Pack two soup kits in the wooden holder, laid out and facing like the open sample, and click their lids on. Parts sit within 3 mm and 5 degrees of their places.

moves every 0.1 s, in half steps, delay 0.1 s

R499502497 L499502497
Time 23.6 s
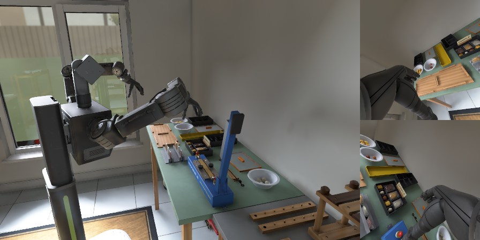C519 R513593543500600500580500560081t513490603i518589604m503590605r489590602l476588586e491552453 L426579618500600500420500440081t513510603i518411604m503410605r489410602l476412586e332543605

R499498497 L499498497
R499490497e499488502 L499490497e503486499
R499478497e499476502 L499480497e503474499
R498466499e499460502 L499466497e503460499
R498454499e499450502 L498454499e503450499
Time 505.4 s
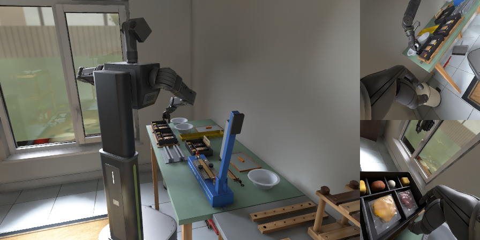C519 R470651690500600499433500574030t512510604i513568605m505537562r492534555l482533550e508582607 L383628708500600500400500501005t512474604i513448606m505464563r491466555l482467550e328551651

R491500495
hold
R493500496
hold
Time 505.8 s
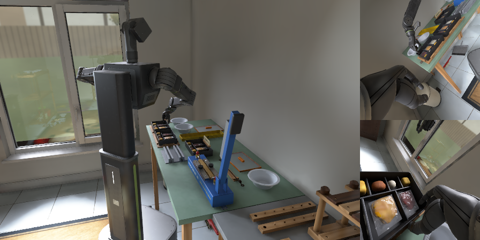C519 R469651690500600499433500574030t512510604i513568605m505537562r492534555l482533550e508583607 L383628708500600500400500501005t512474604i513448606m505464563r491466555l482467550e328551651

hold
R497498495
R499494496
R501486496
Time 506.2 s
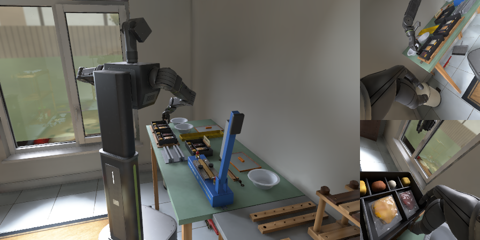C519 R469651690500600499433501574030t512510604i513568605m505537562r492534555l482533550e508583607 L383628708500600500400500501005t512474604i513448606m505464563r491466555l482467550e328551651

R499474496
R490462492
R475452487
R446458473e518478504
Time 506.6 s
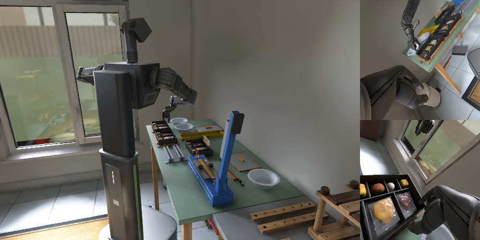C519 R469647689500600499433500574030t512510604i513568605m505537562r492534555l482533550e510581607 L383628708500600499400500501005t512474604i513448606m505464563r491466555l482467550e328551651

R420468463
R409480457
R413486458500498500500
R429490466
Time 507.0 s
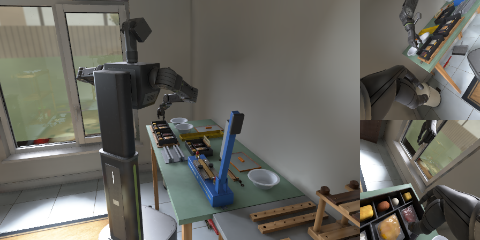C519 R458642685500600500433500574030t512510604i513568605m505537562r492534555l482533550e512578608 L383628708500600500400500501005t512474604i513448606m505464563r491466555l482467550e328551651

R447492474
R468496483
R482500490
hold
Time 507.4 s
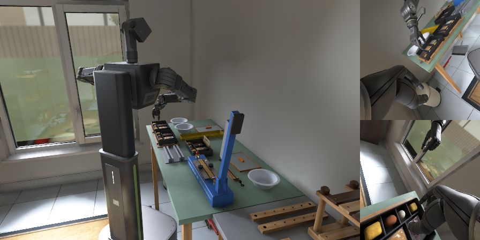C519 R450640681500600500433500574030t512510604i513568605m505537562r492534555l482533550e510579608 L383628708500600500400500501005t512474604i513448606m505464563r491466555l482467550e328551651

hold
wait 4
R508504503
R521508507
R540512518
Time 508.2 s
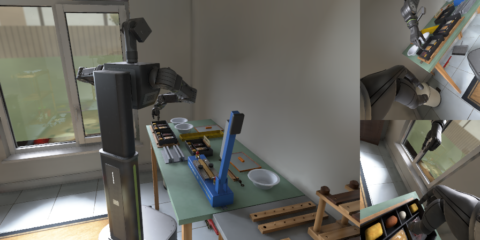C519 R450641681500600500433500574030t512510604i513568605m505537562r492534555l482533550e510579608 L383628708500600500400500501005t512474604i513448606m505464563r491466555l482467550e328551651

R557516525
R573520533501502498500
R581524535
R572532530
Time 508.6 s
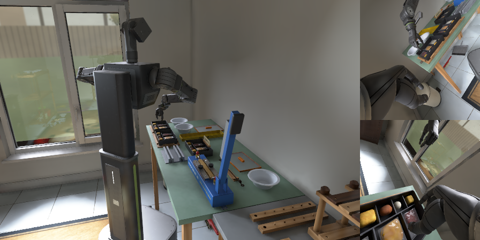C519 R458643685500600499433500574030t512510604i513568605m505537562r492534555l482533550e511579608 L383628708500600500400500501005t512474604i513448606m505464563r491466555l482467550e328551651

R554536522
R530536510
R512532502
R499522497
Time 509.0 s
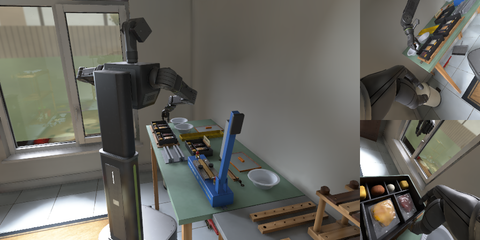C519 R469648690500600499433501574030t512510604i513568605m505537562r492534555l482533550e509581608 L384628708500600500400500501005t512474604i513448606m505464563r491466555l482467550e328551651

hold
R491504495
R491500495500500500500
hold
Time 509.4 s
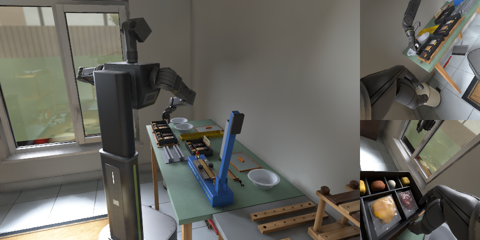C519 R469651690501600500433501574030t512510604i513568605m505537562r492534555l482533550e508582608 L383628708500600500400500501005t512474604i513448606m505464563r491466555l482467550e328551651

R492498493
hold
hold
R499498496
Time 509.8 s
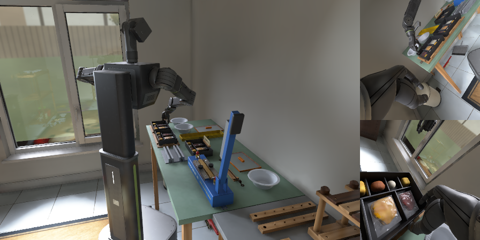C519 R468651690500600500433500574030t512510604i513568605m505537562r492534555l482533550e508583607 L383628708500600500400500501005t512474604i513448606m505464563r491466555l482467550e328551651

R501496498
R503486499
R499476497
R490462492e520478503
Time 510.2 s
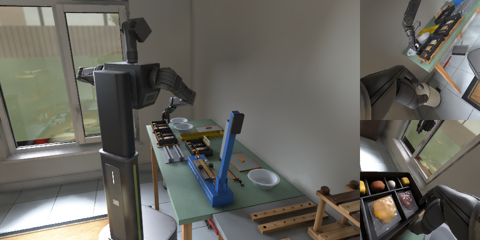C519 R469650690500600500433500574030t512510604i513568605m505537562r492534555l482533550e508582607 L383628708500600500400500501005t512474604i513448606m505464563r491466555l482467550e328551651

R475454485
R450458473
R422468461
R411480456
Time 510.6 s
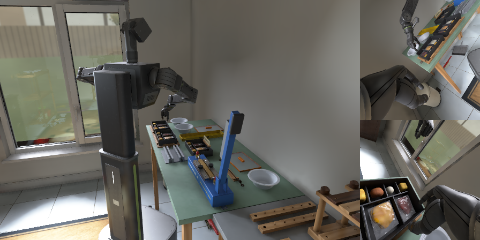C519 R466644689500600500433500574030t512510604i513568605m505537562r492534555l482533550e511579608 L384628708500600499400500501005t512474604i513448606m505464563r491466555l482467550e328551651

R413486458
R431490467
R447494474
R468498483
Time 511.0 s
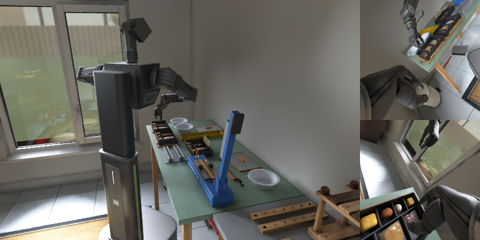C519 R453641683500600500433500574030t512510604i513568605m505537562r492534555l482533550e511578608 L383628708500600499400500501005t512474604i513448606m505464563r491466555l482467550e328551651

hold
hold
hold
hold
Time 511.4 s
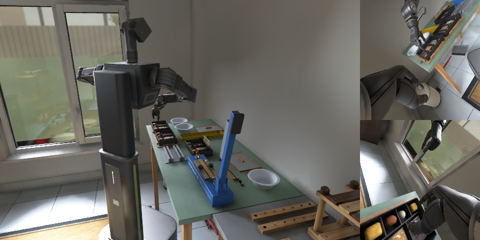C519 R450641681500600500433500574030t512510604i513568605m505537562r492534555l482533550e510579609 L383628708500600500400500501005t512474604i513448606m505464563r491466555l482467550e328551651

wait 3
R494504498504502501500
R491506497505508504500
R485510499510514508500
R483514501514520509500
R480520502517526512500
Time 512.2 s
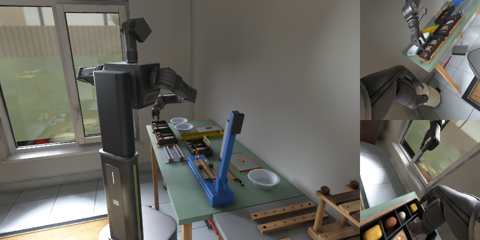C519 R449641681498600502436497577030t512510604i513568605m505537562r492534555l482533550e510580608 L383628708500600499400500501005t512474604i513448606m505464563r491466555l482467550e328551651

R478526503521530513500
R478534501519530513500
R481540500518524510500
R485540499512516508500e484536478
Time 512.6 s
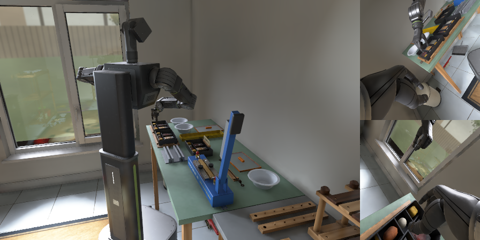C519 R446645682493599513449485584030t512510604i513568605m505537562r492534555l482533550e508589603 L383628708500600500400500501005t512474604i513448606m505464563r491466555l482467550e328551651

R490538499
R494528500
R496520501
R495510503
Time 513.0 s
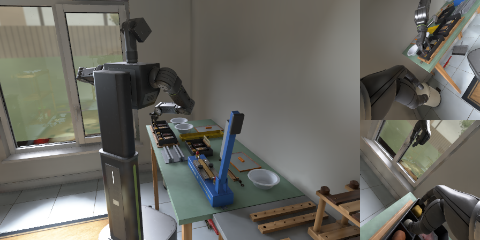C519 R445650683490598518455479587030t512510604i513568605m505537562r492534555l482533550e505595599 L383628708500600500400500501005t512474604i513448606m505464563r491466555l482467550e328551651

hold
R495502503
R495502503
R494502504
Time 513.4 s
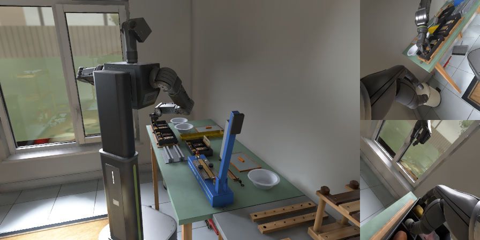C519 R444651684490598519455479587030t512510604i513568605m505537562r492534555l482533550e504595600 L383628708500600500400500501005t512474604i513448606m505464563r491466555l482467550e328551651

R494502504
Rt501500501
hold
R497500497
